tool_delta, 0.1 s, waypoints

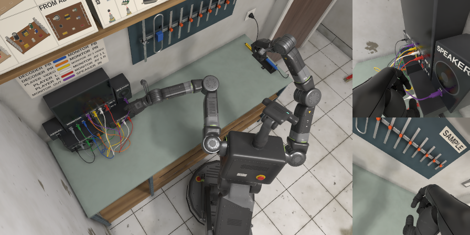R 482 1075 903, 0 100 0, -40 0 92, 8, tips 18 31 106, 18 64 108, 7 43 74, -10 40 66, -22 39 60. L -181 1411 773, -29 87 39, 82 1 58, 11, tips 17 -29 106, 17 -66 108, 6 -43 74, -10 -40 66, -22 -39 59. Base. Camera 1604, 6 89 45, 100 -6 0

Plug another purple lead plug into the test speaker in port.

R500501501500500502501t500500500i500500500m500500499r500500500l500500500 L448500403500480500501t500500501i500500500m500499499r500500499l501499499 B500500499
